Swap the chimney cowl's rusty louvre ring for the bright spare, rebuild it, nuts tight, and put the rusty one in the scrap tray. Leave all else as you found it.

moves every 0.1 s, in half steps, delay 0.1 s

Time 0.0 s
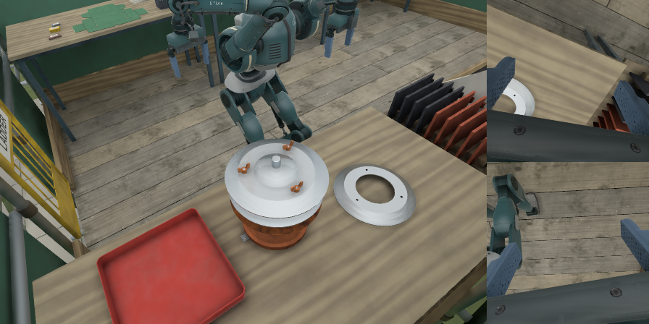C547 R451623476499600500426499432110e523582495 L580626498500600500574500567110e605583568

hold
R500496500 L500496500
R500484500e500484500 L500484500e500484500
R500470500e500468500 L500470500e500468500
R500456500e500458500 L500456500e500458500
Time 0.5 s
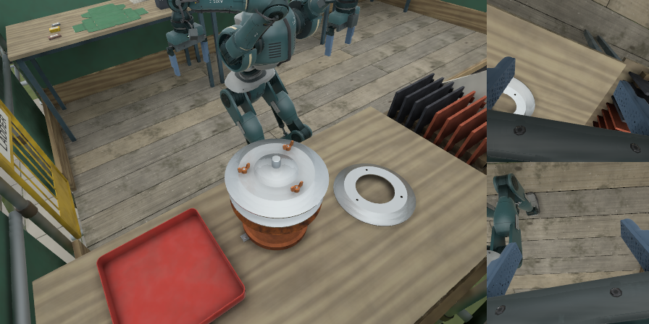C547 R452620476499600500426499432110e522581495 L580623498500600500574500567110e605582568

R500448500e498456502 L500448500e498456500
R500448500e498454502 L500448500e496456499
R500456500e500458500 L500456500e498458500
R500460500e500460500 L500460500e500458500
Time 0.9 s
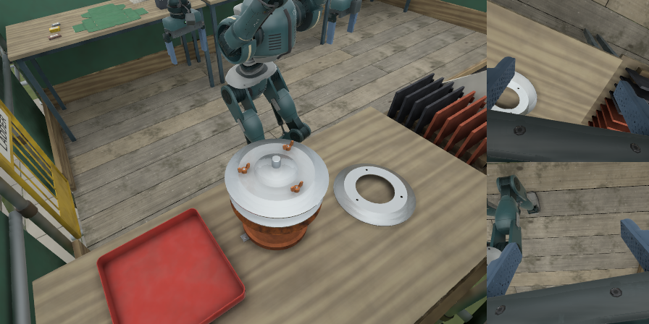C547 R451610476499600500426499432110e522572496 L580613498500600500574500567110e604573568

R500462500e500460498 L500462500e502460500
R500462500e500460500 L500460500e502460500
R500460500e500460500 L500460500e500460500
R500462500e500460500 L500462500e500460500
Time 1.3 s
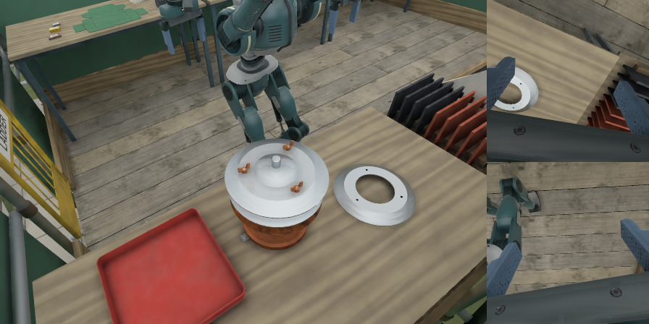C547 R451601476499600500426499432110e522563496 L580604498500600500574500567110e604564568

R500462500e500460500 L500464500e502460500
R500472500e502462498 L500472500e504462501
R500484500e502476498 L500484500e504474501
hold
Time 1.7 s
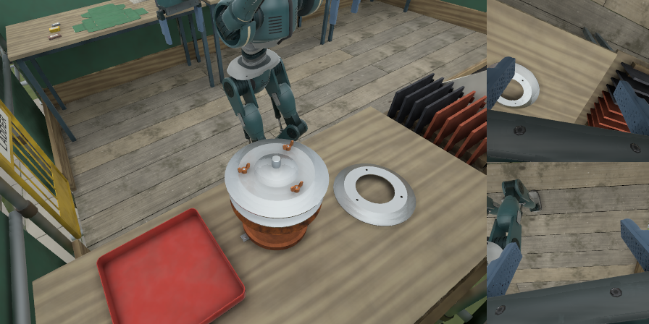C547 R451594476500600500426499432110e522554495 L579597498500600500574500567110e605555568

hold
hold
hold
hold
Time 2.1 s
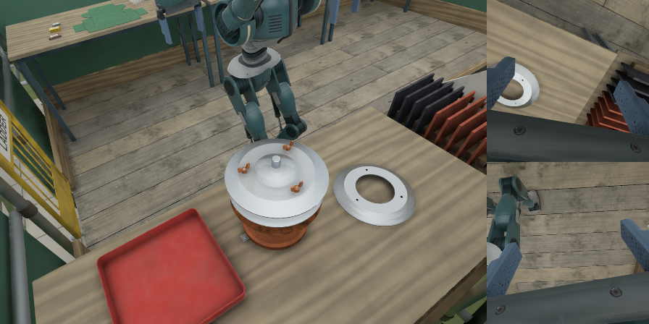C547 R451594476499600500426499432110e523553495 L580597498500600500574500567110e605554568

B501499500
B502496499
B504492498
B505489497
B507485496
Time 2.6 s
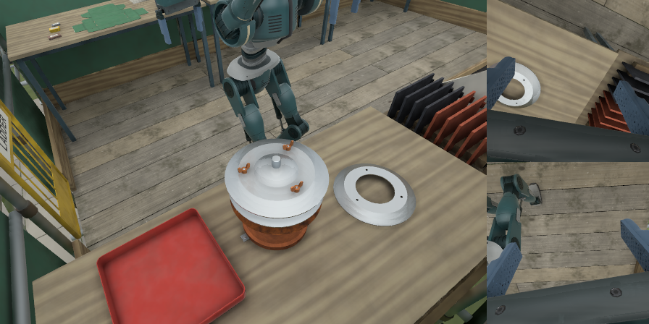C547 R451594475499600500426499433110e522553494 L579597496500600500575500567110e604554567

B509482495
B511479495
B512476494
B513473493
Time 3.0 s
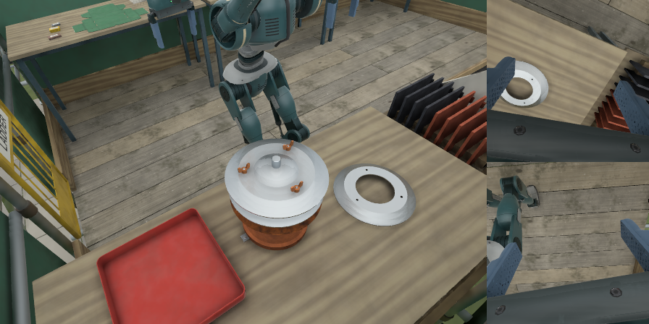C547 R446594468499600500425499434110e517553486 L574597488500600500575500566110e601554558

B514470492
B516468492
B517466492
B518465491
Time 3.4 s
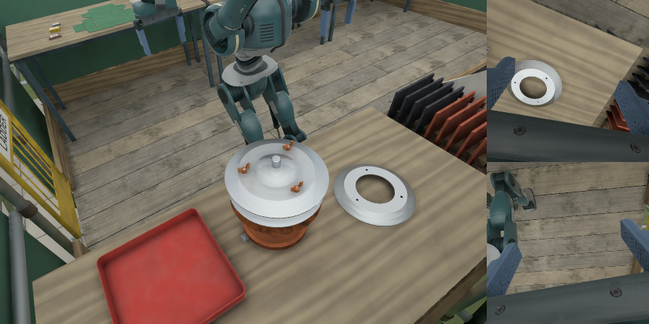C547 R438594457499600500424499435110e510553473 L567597474500600500577500564110e595554543

B518463490
B519462490
B519461490
B519460490
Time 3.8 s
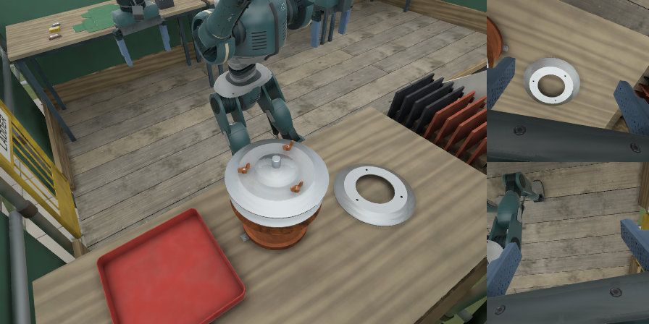C547 R428594443499600500422499437110e500553457 L557597456500600500579500562110e587554525

B519460490
B519461490
B519461490
B519462491
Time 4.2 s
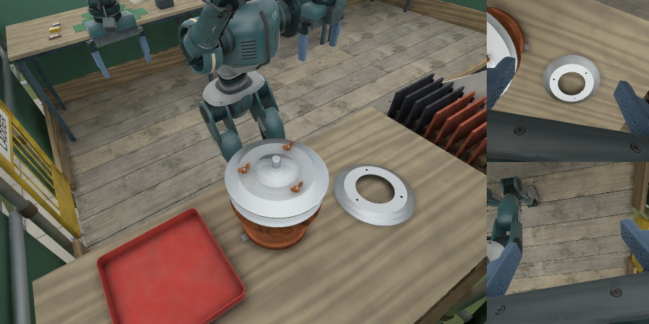C547 R417594428499600500420499440110e489553440 L546597437500600500581500559110e578554505

B518463491
B518465491
B517467491
B516469492
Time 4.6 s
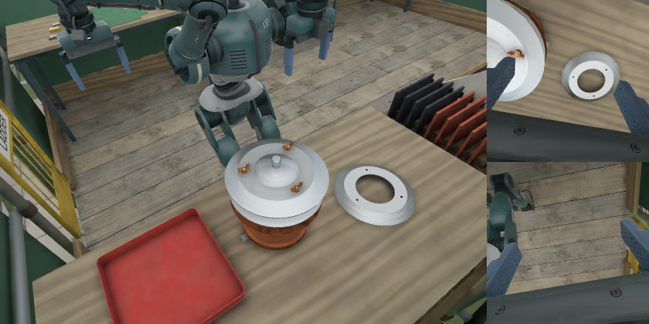C547 R406594414499600500418499442110e479553424 L536597420500600500582500557110e570554487

B514471493
R500500500 B513473493
B511476494
B510479495
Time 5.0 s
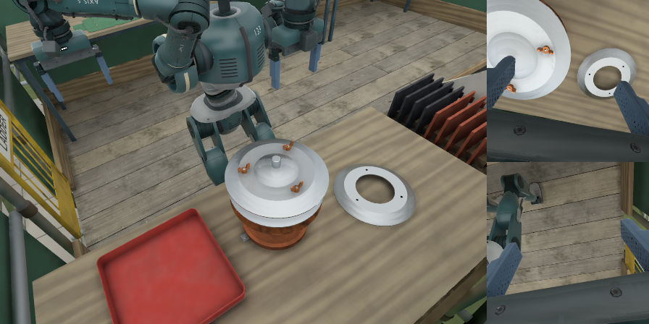C547 R397594404499600500417499444110e470553412 L527597406500600500583500555110e562554472

B509483496
B507486496
B505490497
B503493498
